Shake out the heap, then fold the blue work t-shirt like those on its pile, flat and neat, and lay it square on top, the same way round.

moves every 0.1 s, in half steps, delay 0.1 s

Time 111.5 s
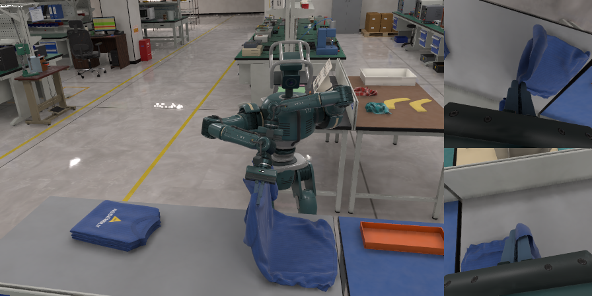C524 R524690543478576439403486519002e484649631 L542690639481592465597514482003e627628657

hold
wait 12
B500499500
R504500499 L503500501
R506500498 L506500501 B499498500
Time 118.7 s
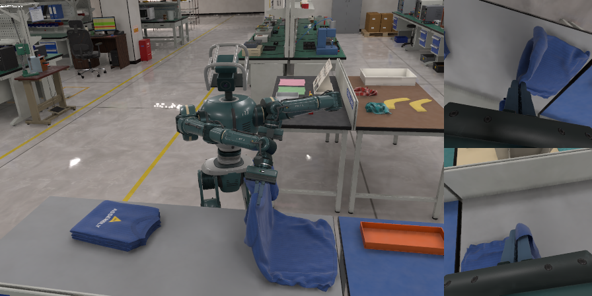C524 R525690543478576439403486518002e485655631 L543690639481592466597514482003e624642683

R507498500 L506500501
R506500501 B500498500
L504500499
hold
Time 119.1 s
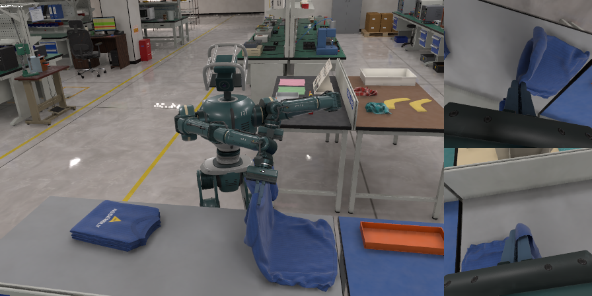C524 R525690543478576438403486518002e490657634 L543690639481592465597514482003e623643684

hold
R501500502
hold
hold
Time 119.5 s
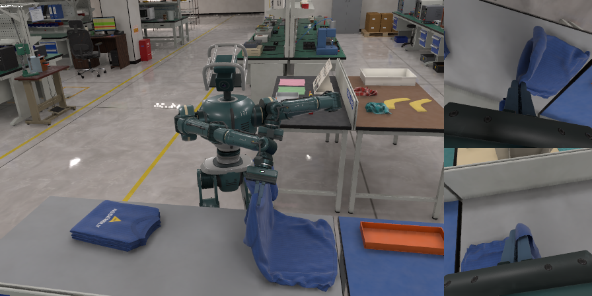C524 R525690543478576439403486518002e490657634 L543690639481592466597514482003e623643684

hold
hold
hold
hold
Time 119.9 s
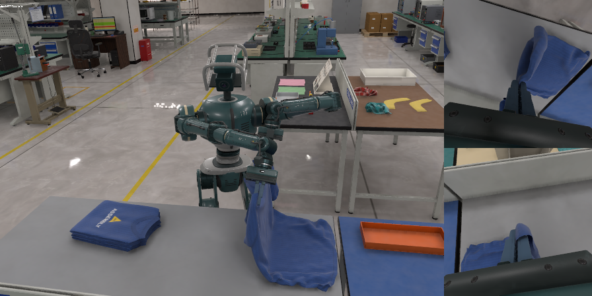C524 R525690543478576439403486518002e489657634 L543690639481592466597514482003e623643684

hold
hold
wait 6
R496504501501498502500 L496504501
R489510502505496504500 L489510502501500502500
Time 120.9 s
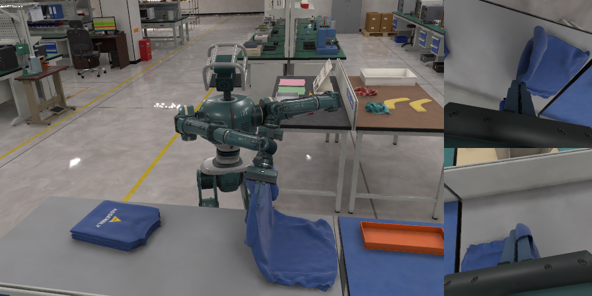C524 R525690543478576439403486518002e489657634 L543690639481592466597514482003e623643684

R482518502508494504500 L483518504503500501500
R479524505512492507500 L477522506503500501500
R472528505513492508500 L472528505504500502500
R468532507516490509500 L468532507505502504500
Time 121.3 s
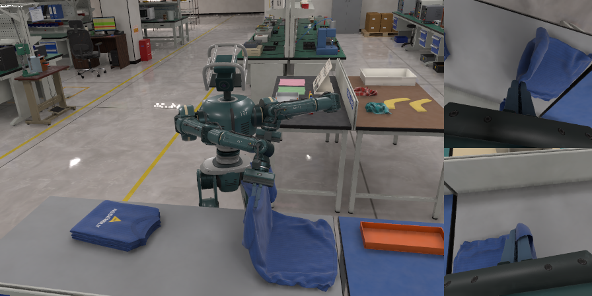C524 R521693543477578442403482513002e482656630 L539693639480592467597514482003e621643680

R466534506517488510500 L466534506504502502500
R466534506517488510500 L466534506506500501500
R466534506516490509500 L467534508506500501500
R467534508516490509500 L467534508504502502500
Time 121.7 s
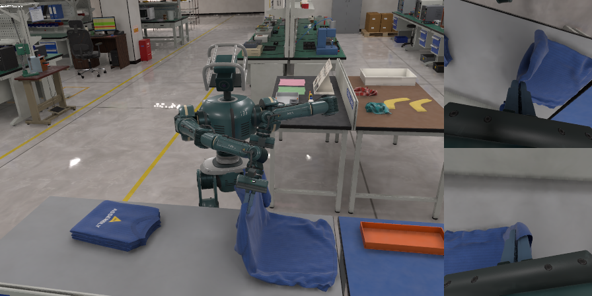C524 R514701544476583449404473503002e475658626 L532701641479593471597516482003e616644673

R468534507516488509500 L466534506505502504500
R467534505516488509500 L467534505e472506469
R467534508517490510500 L467534505504500502500
R465534509517490510500 L467532508504500502500
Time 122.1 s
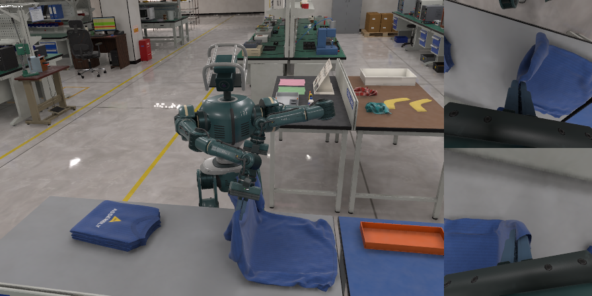C524 R507708546474587457406467491002e469661624 L525709642477594474597518482003e610646665

R466534506516488509500 L467532508505502504500
R466534506516488509500 L467534508504502502500
R467534508513492505500 L467534508506500501500
R466532506509496503500 L466534506
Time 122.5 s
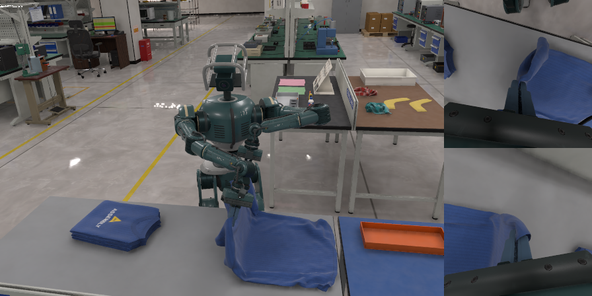C524 R499716547471589466410462479002e465664622 L517716643476594477596520482003e604649658

R466532506508496502500 L467534505504502502500
R467534508506496501500 L468534507504502502500
R468534507506498501500e467508493 L467534508504500502500
R467534505507498500500e473506496 L466532506503500501500
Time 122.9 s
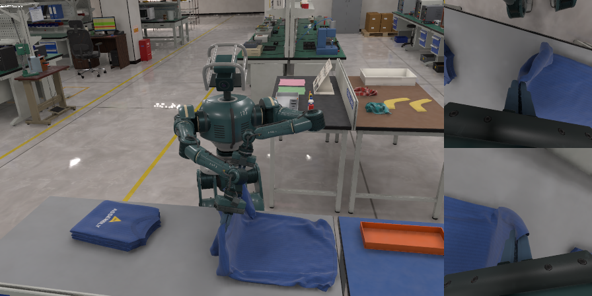C524 R492724549470591470411462474002e458667621 L510724645475595481596522482003e596654652

R467532505507498500500 L467532505503502501500e462516480
R467532508507498500500 L467534508504502502500
R467534508507498500500 L467534508504500502500
R468534507506498501500 L468532507504500502500
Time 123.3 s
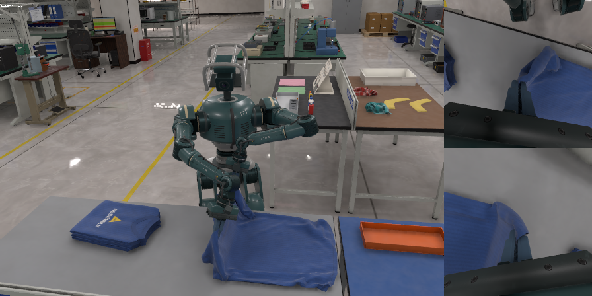C524 R485731550470592475412463471002e452669620 L502731646474595484596523482003e588659647

R466534506504498499500 L467532505504502502500
R467534508506498498500 L466534506
R466532506503500498500 L466532506503500501500
R468532507501504494500 L468532507504500499500
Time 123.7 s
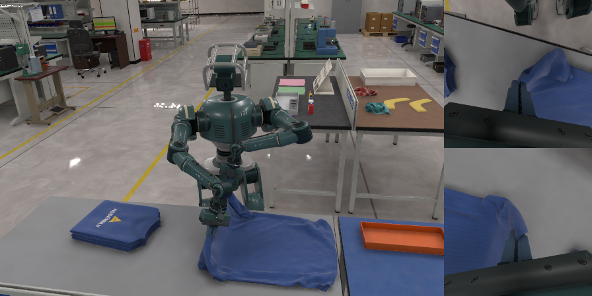C524 R477739551471593478412465468002e445672620 L495739647474595486595524482003e580665644

R468534507499506491500 L468534507504502499500
R468534507496508491500 L468534507504502499500
R468534507495508489500 L468532507e465522495
R468534507497508488500 L468532507503500501500e463520496
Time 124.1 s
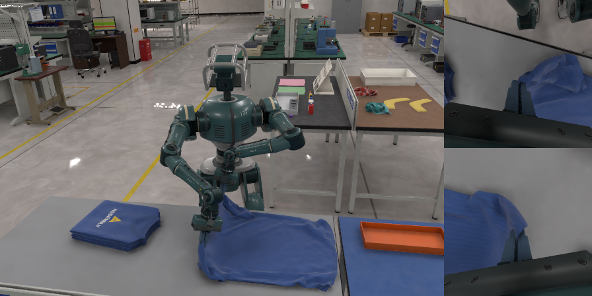C524 R470746553475594479409470472002e437676620 L488746649474596490596524482003e572671642

R467532505498508489500 L468532507504500499500e464524497
R468532507498508489500 L468532507506502501500e464528500
R468530507496508491500 L466530506506502501500e467526501
R466528506496508491500 L464528507e462524501
